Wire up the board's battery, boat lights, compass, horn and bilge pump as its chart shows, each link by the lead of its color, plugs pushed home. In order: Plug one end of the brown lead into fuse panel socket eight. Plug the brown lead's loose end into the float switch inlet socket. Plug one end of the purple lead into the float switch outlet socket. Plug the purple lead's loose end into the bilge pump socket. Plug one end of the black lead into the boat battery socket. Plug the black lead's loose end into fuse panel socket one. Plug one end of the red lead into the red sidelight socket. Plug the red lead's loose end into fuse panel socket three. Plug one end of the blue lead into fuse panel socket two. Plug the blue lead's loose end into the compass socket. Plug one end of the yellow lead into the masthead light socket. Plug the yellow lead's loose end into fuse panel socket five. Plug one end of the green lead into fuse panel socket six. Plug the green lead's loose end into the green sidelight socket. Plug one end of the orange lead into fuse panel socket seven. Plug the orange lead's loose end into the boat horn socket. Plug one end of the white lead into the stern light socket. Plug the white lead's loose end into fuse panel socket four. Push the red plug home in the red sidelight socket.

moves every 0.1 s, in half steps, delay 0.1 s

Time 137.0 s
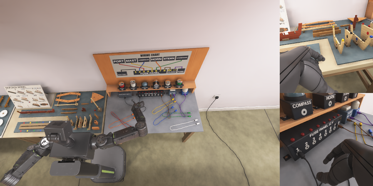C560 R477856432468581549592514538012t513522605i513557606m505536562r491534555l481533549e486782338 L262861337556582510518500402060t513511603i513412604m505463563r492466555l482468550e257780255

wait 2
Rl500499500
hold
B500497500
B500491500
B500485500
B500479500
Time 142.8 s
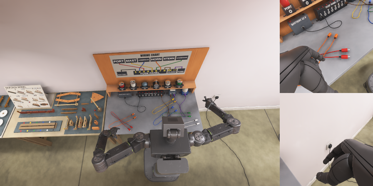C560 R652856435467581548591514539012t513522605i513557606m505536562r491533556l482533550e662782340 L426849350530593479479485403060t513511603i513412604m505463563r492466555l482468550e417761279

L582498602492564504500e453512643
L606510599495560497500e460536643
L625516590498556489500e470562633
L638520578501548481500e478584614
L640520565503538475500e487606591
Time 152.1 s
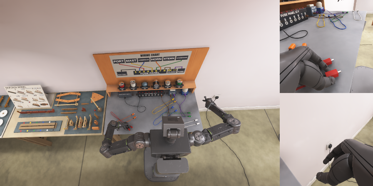C560 R652856435467581548591514539012t513522605i513557606m505536562r491533556l482533550e662782340 L447877367542582461432500427003t513473605i513450605m505463557r492466551l482466546e414809303

L494390525494470491500t501487496i502512496m500500498r500499498l500499498
L496368534493458485500t502485495i502514495m500499498
L498354538493448483500t502483494i502516494
L498346540491444481500t503481493i503518493r500499499l500500499e513500450
L498344540489442480500t503479491i503520491m500500499
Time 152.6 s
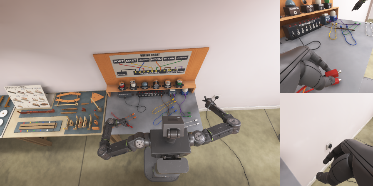C560 R652856435467581548591514539012t513522605i513557606m505536562r491533556l482533550e662782340 L447856372554578468448501415003t513472605i514451605m505462554r492465548l482465543e413802297

L498344545491446479500t503477491i502522490
L500346549495450477500t505478491e508512489
L500348552498454474500t507478491e503510507
L501348554500458473500
L501348557500460473500
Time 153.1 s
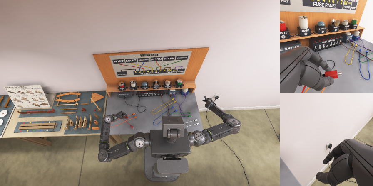C560 R652856435467581548591514539012t513522605i513557606m505536562r491533556l482533550e662782340 L447825382572568486481500402002t510471604i515451606m505462553r492464547l482465543e415803292

L503348558501460471500
L503348558502460472500
L503348558502460472500e478458538
L503348558502462472500t507477490i503521490e477450540
L502346556502462472500e477444543
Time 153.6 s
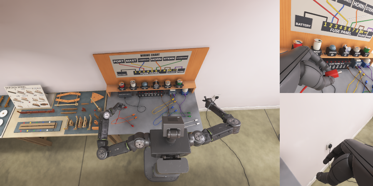C560 R652856435467581548591514539012t513522605i513557606m505536562r491533556l482533550e662782340 L448796395583555507508501400002t512471605i515451606m505462553r492464547l482465543e411799298

L503344548503466475500
L504340540505472476500t502477490
L504338530507478480500
L503338520507482483500
L501336516508484486500t499478491
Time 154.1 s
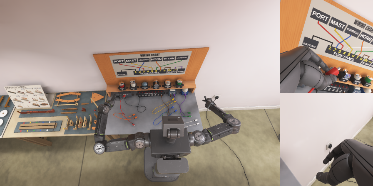C560 R652856435467581548591514539012t513522605i513557606m505536562r491533556l482533550e662782340 L448765405587541526529499404002t518471604i513451605m506462553r492464547l482465543e407788308

L504336512508484486500
L504336512506484487500
L504336512508484486500
L502336511506484487500t498478490
L504336512508486486500e517406552
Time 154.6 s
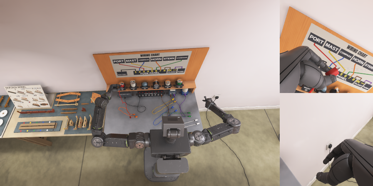C560 R652856435467581548591514539012t513522605i513557606m505536562r491533556l482533550e662782340 L449733409587532537539500408002t517471604i513451605m505462553r492464547l482465543e407772318

L504336512508486486500
L504340512508486486500
L504352512506486487500
L503366510505488489500
L503392507506490492500
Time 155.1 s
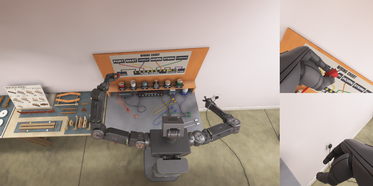C560 R652856435467581548591514539012t513522605i513557606m505536562r491533556l482533550e662782340 L449701412586523546547500412002t512471604i513451605m505462553r492464547l482465543e411753328

L502418504505492493500
L500450503503494495500
Lt504478491
Lt503484495i503515494
Lt503490497i502510496
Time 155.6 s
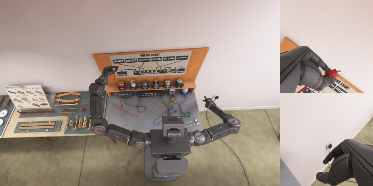C560 R652856435467581548591514539012t513522605i513557606m505536562r491533556l482533550e662782340 L449686414585518550551499414002t512471604i513451605m505462553r492464547l482465543e417742332

hold
Li501510497
Lt501489497
hold
hold
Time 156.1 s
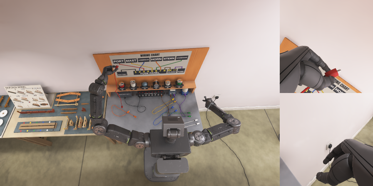C560 R652856435467581548591514539012t513522605i513557606m505536562r491533556l482533550e662782340 L449685414585518550551499414003t513472604i513450606m505462553r492464547l482465543e417742332

hold
hold
hold
hold
hold
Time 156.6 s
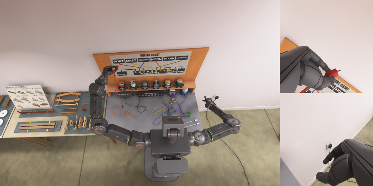C560 R652856435467581548591514539012t513522605i513557606m505536562r491533556l482533550e662782340 L449685414585518550551499414003t513472605i513450606m506462553r492464547l482465543e417742332

hold
hold
hold
hold
hold
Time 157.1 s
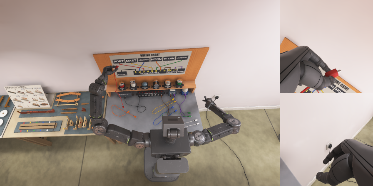C560 R652856435467581548591514539012t513522605i513557606m505536562r491533556l482533550e662782340 L449685414585518550551499414003t513472605i513450606m506462553r492464547l482465543e417742332

hold
hold
hold
hold
hold
